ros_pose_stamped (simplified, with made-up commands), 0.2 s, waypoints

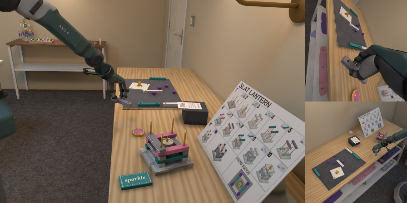R 43 640 115, 16 5 -99, -24 97 1, 17, tips 15 31 124, 21 63 125, 4 63 125. Base. Camera 936 117 545, -72 58 -39, 61 79 5
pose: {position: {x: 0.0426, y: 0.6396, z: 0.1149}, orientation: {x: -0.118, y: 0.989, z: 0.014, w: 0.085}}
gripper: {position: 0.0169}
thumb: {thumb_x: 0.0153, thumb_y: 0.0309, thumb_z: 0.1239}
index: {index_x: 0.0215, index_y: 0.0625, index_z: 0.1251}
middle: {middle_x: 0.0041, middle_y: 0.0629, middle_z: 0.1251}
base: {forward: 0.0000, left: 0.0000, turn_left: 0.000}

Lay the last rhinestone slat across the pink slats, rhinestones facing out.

pose: {position: {x: 0.0699, y: 0.6427, z: 0.1377}, orientation: {x: -0.097, y: 0.992, z: 0.012, w: 0.085}}
gripper: {position: 0.0022}
thumb: {thumb_x: 0.0174, thumb_y: 0.0475, thumb_z: 0.1184}
index: {index_x: 0.0208, index_y: 0.0517, index_z: 0.1218}
middle: {middle_x: 0.0043, middle_y: 0.0574, middle_z: 0.1224}
